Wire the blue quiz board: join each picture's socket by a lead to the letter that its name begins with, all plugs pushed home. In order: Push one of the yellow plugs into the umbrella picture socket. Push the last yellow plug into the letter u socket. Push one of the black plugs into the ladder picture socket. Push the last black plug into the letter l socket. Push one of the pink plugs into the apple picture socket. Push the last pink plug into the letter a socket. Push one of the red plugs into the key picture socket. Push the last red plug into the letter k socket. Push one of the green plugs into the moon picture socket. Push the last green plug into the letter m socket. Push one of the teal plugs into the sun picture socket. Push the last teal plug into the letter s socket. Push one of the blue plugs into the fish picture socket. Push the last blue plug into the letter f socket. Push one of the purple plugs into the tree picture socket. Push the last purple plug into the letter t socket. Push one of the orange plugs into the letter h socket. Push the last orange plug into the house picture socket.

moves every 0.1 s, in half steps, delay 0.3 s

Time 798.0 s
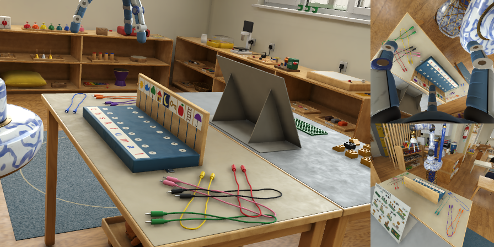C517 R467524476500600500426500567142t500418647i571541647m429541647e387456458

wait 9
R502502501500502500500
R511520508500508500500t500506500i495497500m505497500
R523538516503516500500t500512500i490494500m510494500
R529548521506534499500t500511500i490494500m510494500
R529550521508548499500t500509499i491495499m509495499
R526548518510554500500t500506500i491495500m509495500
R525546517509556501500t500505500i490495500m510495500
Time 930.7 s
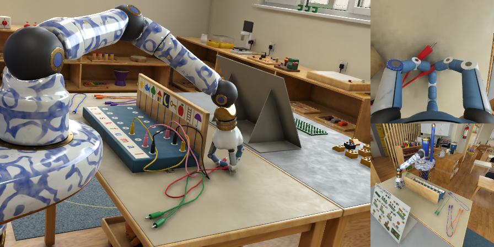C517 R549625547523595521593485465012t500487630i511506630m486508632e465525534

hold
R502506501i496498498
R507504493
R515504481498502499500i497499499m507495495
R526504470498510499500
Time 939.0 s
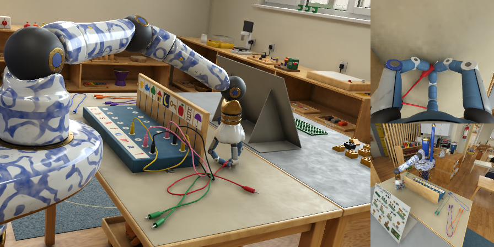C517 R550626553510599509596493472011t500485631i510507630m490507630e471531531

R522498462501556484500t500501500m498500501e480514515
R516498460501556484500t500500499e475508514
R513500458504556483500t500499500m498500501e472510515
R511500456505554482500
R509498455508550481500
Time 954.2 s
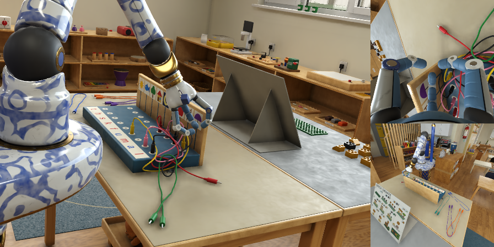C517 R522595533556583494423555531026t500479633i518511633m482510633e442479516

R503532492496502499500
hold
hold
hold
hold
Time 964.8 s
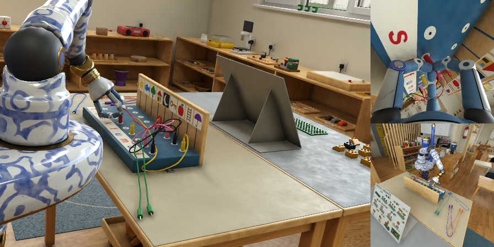C517 R458608597567574498574433508006t500489631i510505631m491504631e430511537

R485466497
R495458479502506501500
R509456455505516503500
R522468423513528506500
R528484397519540508500e518426457
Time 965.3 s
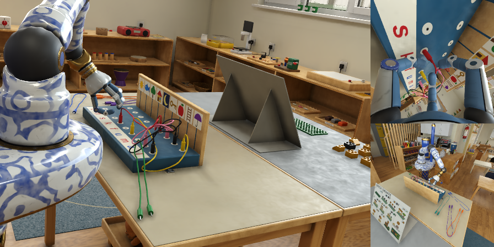C517 R455603597567574498574433508027t500479632i518510633m481511632e429507536

R530492387520550507500e515434457
R530496387520554507500e520444458
R530498391520556507500e520452461
R527498395518558505500
R527498399517558504500
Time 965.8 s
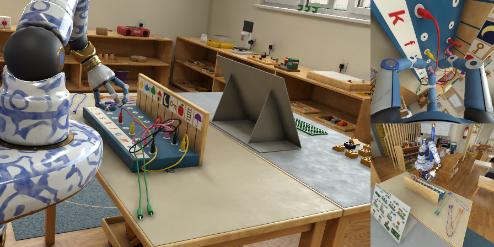C517 R460596575562578490575438478027t500479632i518510633m481511632e433489526

R527500402516558501500
R526500403513558499500
R525500405511558498500
R522500406512560496500
R522500406511560495500
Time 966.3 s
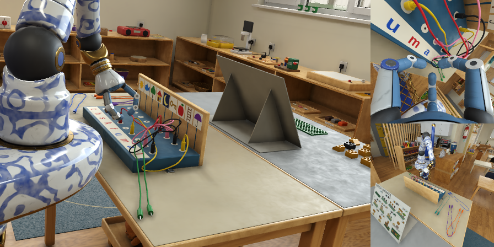C517 R467595547550583476553448433027t500479632i518510633m481511632e438477515

R522500406509558494500
R524500407507558493500
R523498404504558491500e510488478
R522498403502558490500
R522500403502556487500
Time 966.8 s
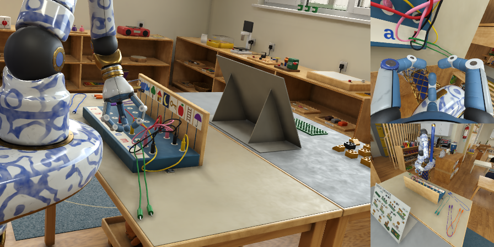C517 R473595521536585462507457410027t500479632i518510633m481511632e443471506

R524502400500556486500
R523508397500556486500
R523520394499554484500
R521544410496550485500
R515566433493544485500e556560559
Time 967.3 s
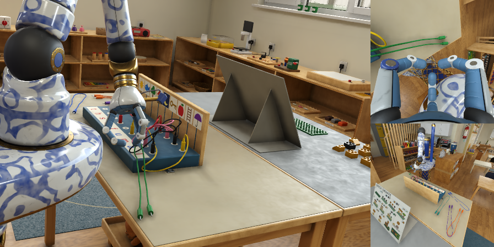C517 R479596494521584449455463419027t500479632i518510633m481511632e447468500

R509568460495530489500e554564555
R505556479497516493500e545552537
R501532491e527530517
R501512498501502498500e509508504
hold
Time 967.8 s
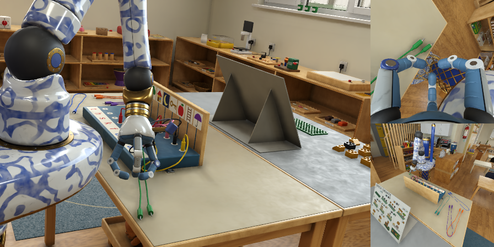C517 R483608473508580440421469447027t500479632i518510633m481511632e460479509

hold
hold
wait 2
R510504502500496500500
R523510506500492500500
R531516507502490501500
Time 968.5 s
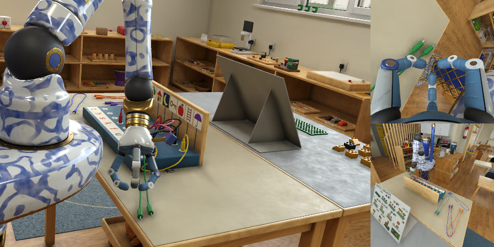C517 R483613471507580440419470450027t500479632i518510633m481511632e464483512

R534518507502488501500
R528522505500488500500
R522524503500490500500
R511524498
R505522493
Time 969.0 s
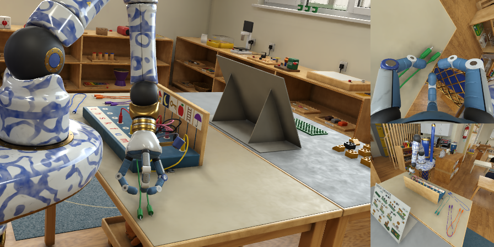C517 R490616473511580441423469444027t500479632i518510633m481511632e466486513

R502518494
R501514496t500503500i498499500m502499500
R501508498t500506500i496498500m504498500
R500506500i496498500
Rt500504500i496498500m503497501
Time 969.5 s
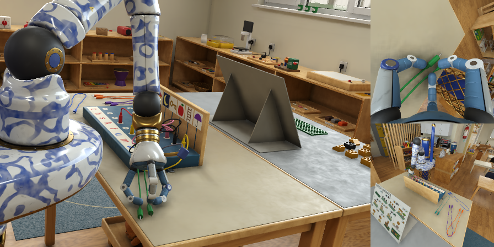C517 R493622472513580441425469441027t500479632i518510633m481511632e468493518

R500504500t500503501i496498500m503497501
R501506498t500503501i496498500m503497501
Rt500504500i496498500m503497500
R500502497t500504500i496497500m503497500
R500500497t500504500i499500500m503497501
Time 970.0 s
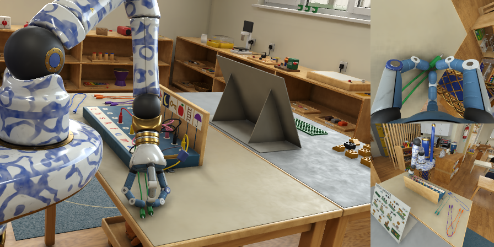C517 R493623472514580442425470441015t500485632i514508633m487509632e468494519

R498494499t500499500m503497501
R498488499t500501499i499499499m500499500
R498480499t500503498i495497497m503497497
R500474500t500505497i494496496m505497495
R500470500t500504498i496497498m504497497
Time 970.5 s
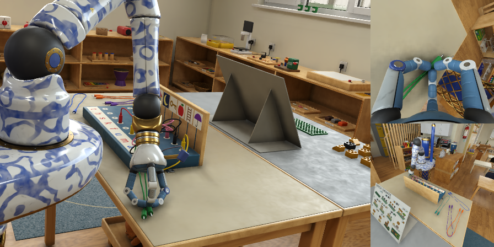C517 R493623472514580442425470441007t500489633i511507633m491506633e468493518

R501472498t500504497i497498498m505497496
R501482498t500505498i497498499m505496496
R500494500t500505497i497498498m506496495
hold
Rt500505497i497498498m506495495
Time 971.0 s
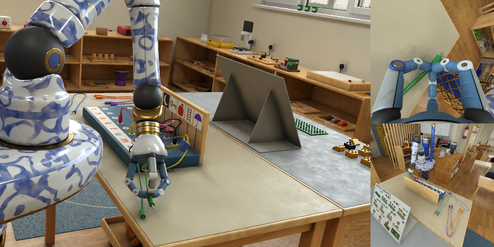C517 R493616472514580442425470441003t500490632i506503630m492506633e467487513

R500496503
R499480519502500497500
R498458538505502493500
R495438555511508488500
R496424568518512481500t500506496i496498497m507494494e439430448
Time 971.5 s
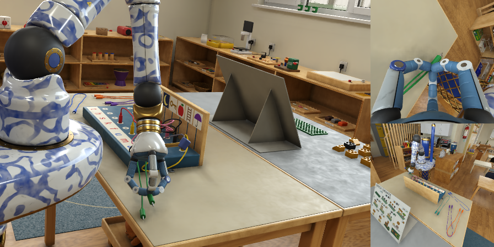C517 R493615472513580442425469441002t500490632i506503630m492506633e467486513

R494422581524516476500i495497497m508494494e431434445
R493426593529518476500t500507495i494497496m509493493e439446448
R494442603532520476500e450464463
R494462610534522475500
R493478617537524475500
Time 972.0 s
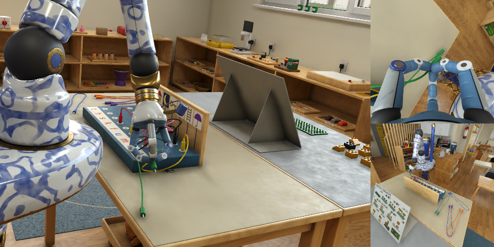C517 R492599489521585452418489445002t500490632i505503630m492506633e453470501

R493486617542526475500
R493490617545526478500
R492494619545524480500
R492496619547524482500
R492496616549526486500
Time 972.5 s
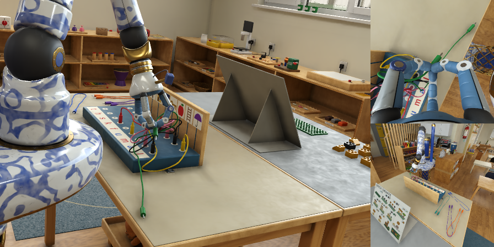C517 R490589519534591475409525466002t500490633i505503630m492506633e442465497

R492496616550524488500
R493496617551524490500
R492498619550522491500
R491500621551520494500
R494506620548518497500
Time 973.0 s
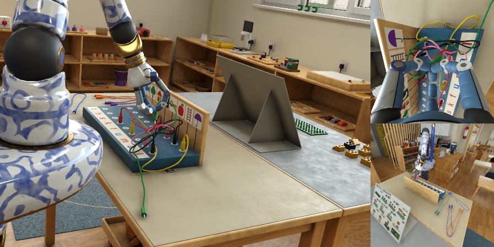C517 R488588553546589505411546505002t500490633i505503630m492506633e433469505

R495514616544516499500
R495538594539512500500
R496562573534510500500
R498564545524506500500
R501552520513502499500
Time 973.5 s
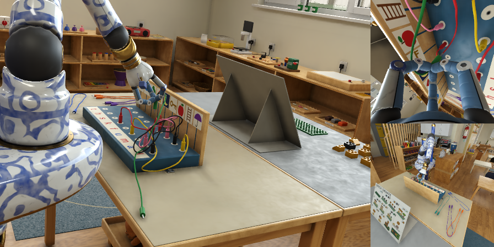C517 R487589586553579532418539542002t500490633i505503630m492506633e419482519

R502530504506500499500
Rt500506496i496497497m508494494
Rt500505497i497498499m506495495
hold
Ri497498498
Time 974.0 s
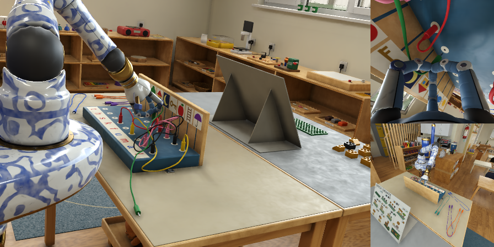C517 R486603597555572542420530553001t500490633i505503630m492506633e408502530

Rm507495495
hold
hold
R502508501501498498500
R502514501500496497500
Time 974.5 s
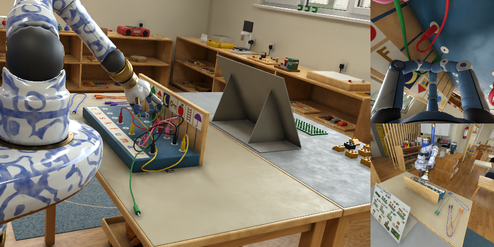C517 R486603597555572543420530552001t500490633i505503630m492506633e408502530

R500514503
R500508503
R502506504
R502506504
R500508500
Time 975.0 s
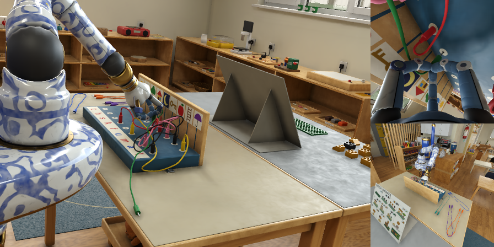C517 R486605597555571543420531551001t500490633i505503630m492506633e406505531

R500506497
hold
R500504500t500507496i495497497m508494493
Rt500508495i494497496m509493492
hold
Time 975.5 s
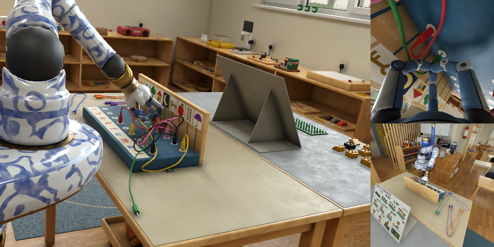C517 R486607598555571543420531551001t500490633i505503630m492506633e406507532

R500504500
R500508500
R500512500
R500514500
R500514500500500500500
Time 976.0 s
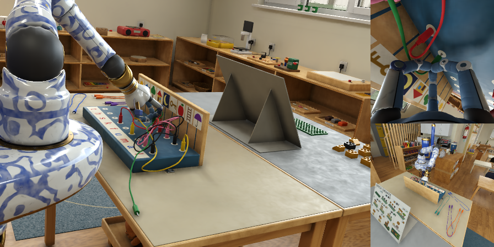C517 R486607597555571543420531551001t500490633i505503630m492506633e406507532

R499518502
R499520502
R499522502
R500516503
R500516503
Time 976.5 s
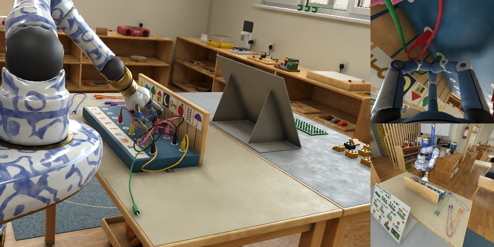C517 R486609597555571543420531551001t500490633i505503630m491506633e405509532

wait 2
R500506500500500500500t500507496i496498497m508495493
R500498500t500500498i503502500m501499496
R500494500t500492500i511506502m493503499
R498492499t500489501i513507503m490505500
R495488497t500488501i511506503m490505501
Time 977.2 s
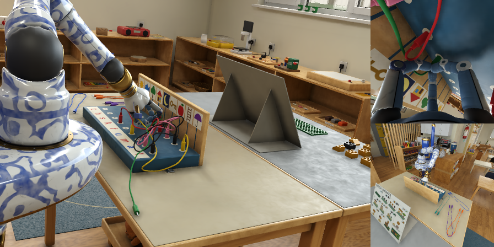C517 R486609597556571543420531551001t500490633i505503629m491506633e405510532

R493484493t500491501m494503501
R491474489t500494500
R489464488m500500501
R491448484499504502500
R498434474496506502500
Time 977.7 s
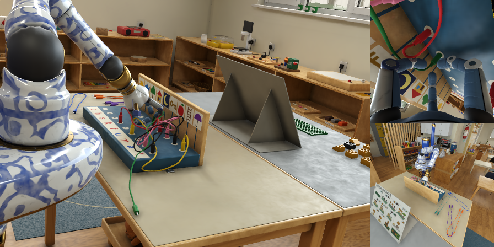C517 R485607597556571543420531551026t500479632i517510632m482510632e404507531

R505434447493510507500t500502500
R507446420489516509500t500503500
R507466400485520511500t500503500
R505484389484520513500t500502500
R506496387482522512500
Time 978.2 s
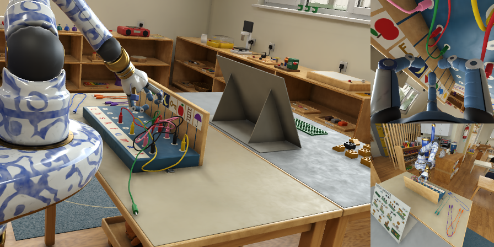C517 R484592589556573539421531554029t500475633i518510633m482510633e407491523

R505500384479524512500
R504500386479526512500
R507500385479526512500
R507502385479528512500
R504502386478528511500
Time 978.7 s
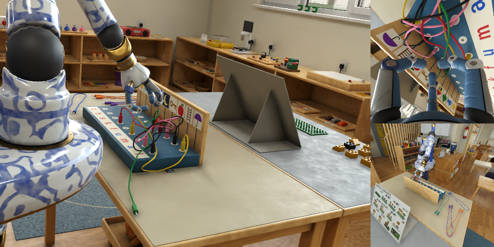C517 R485588559553583518429531563026t500479632i518510633m482510633e416474509

R505502384478528511500e541478470
R505500384479528510500e541484473
R505502384477528508500
R505504384475526507500
R507508385477526506500
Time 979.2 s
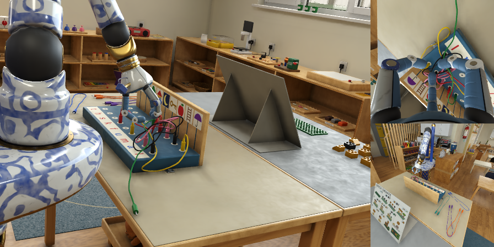C517 R487588527545589490443537573026t500479632i518510633m482510633e426466500

R508516388478526507500
R506538397479524505500
R506560411481522503500e540550575
R503580436482520502500e549574593
R501588460484516501500e552586593
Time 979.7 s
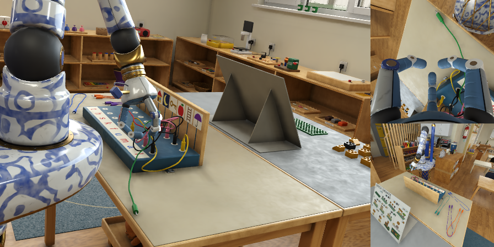C517 R488589499535587465457548576026t500479632i518510633m482510633e433464498

R500576476490512503500e548576568
R500558483496506502500e533558543
R499532492499502502500e517532521
hold
hold
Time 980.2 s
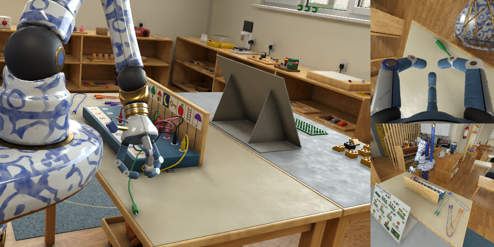C517 R489610479523580445470560574026t500479632i518510633m482510633e445483520

hold
hold
hold
R501500498
hold
hold
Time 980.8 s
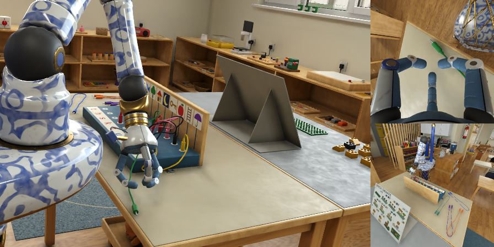C517 R488614478522580444470560574026t500479632i518510633m482510633e447487523

hold
R492506490500506500500
R485514480500512500500
R483522476500516500500
R486526478500516500500
R493526483500512500500
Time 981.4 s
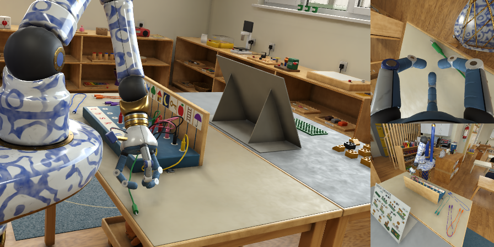C517 R488614477521580444471560575026t500479632i518510633m482510633e448488523

R499526487500506500500
R501522491
R501516496t500502500i498499500m503498499
R501510498t500505500i496498500m505497499
Ri496498500
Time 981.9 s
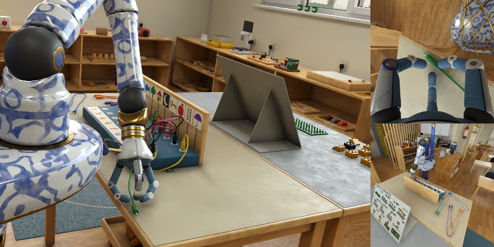C517 R485621472515580442480560577026t500479632i518510633m482510633e453495526

R501504498t500504500i496498500m504499500
R500506500t500504500i496498500m504499500
Rt500504500i496499500m504499500
R501504498t500504500i495499500m504500501
Rt500499500i495499500m504500501
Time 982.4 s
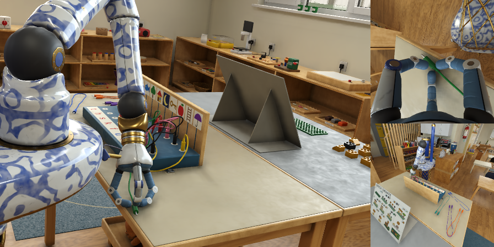C517 R485624471515580442480560577017t500484632i515507632m486507632e454498528

R503502500i495499500m504499500
R503496500i499502500m505499500
R501488498t500503499i496501498m503500498
R498480499t500505497i495499496m504498496
R500474500m504498496
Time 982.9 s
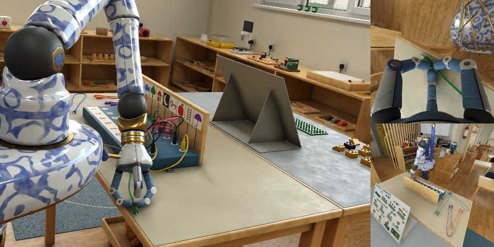C517 R485624471515580442480560577009t500485633i511504633m490504633e454498528

R500470500t500504498i493497496m506497496
R500472500
R500482500t500502500
Rm507498495
hold
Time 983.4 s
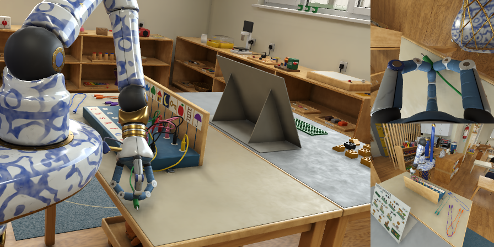C517 R485618471515580442480560578005t500489630i510505632m491504632e453492524

hold
R497480518498494503500t500502500i493497496
R495460535497484508500m507498496
R491450540496470517500t500502500
R490450542493458524500t500502499i492497495m509497495
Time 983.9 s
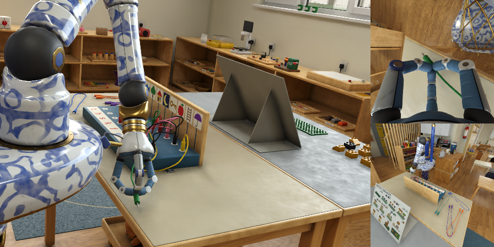C517 R485616471515580442480560577003t500491630i510504632m491503632e452489523

R492452543492452526500t500503499i491496494m510496494
R492456543490450525500t500503498i490496493m510496493
R491460540489450526500
R491464540489452526500t500504498m511496492
R491468540487452525500
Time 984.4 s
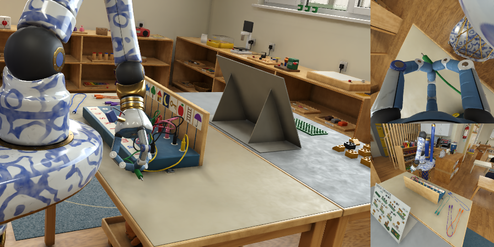C517 R483604482520580443449558564002t500492630i509503632m492503633e447476511

R493474541487452525500
R493480541486452524500
R493482541486452524500
R495486543486452524500
R496490541486452524500
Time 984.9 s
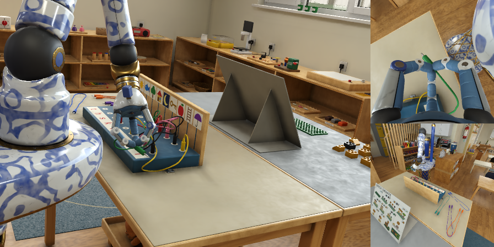C517 R481595492526580445417547530002t500493630i509503633m492503633e445469503

R496492541484452523500
R495492543485452521500
R495494543482452522500
R496496541482452522500
R497496542482452522500
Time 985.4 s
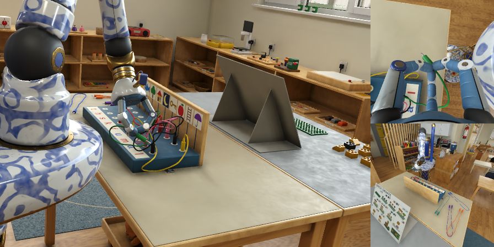C517 R479590505533579448406524477002t500493630i509503633m492503633e445469503

R499496540481452521500
R499498540481454521500
R497498542481454521500
R496496544478454521500
R498496545478452521500e499512516
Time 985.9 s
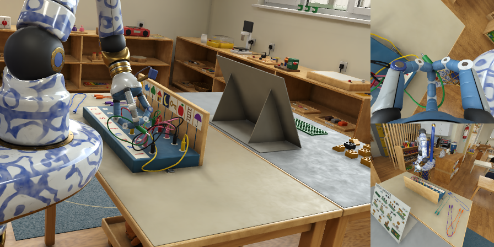C517 R478589516540577450424498435002t500493630i509503633m492503633e446471506

R501498544479452519500
R500498546477454518500
R498500548476454520500
R500500549475454519500
R500500549476454517500
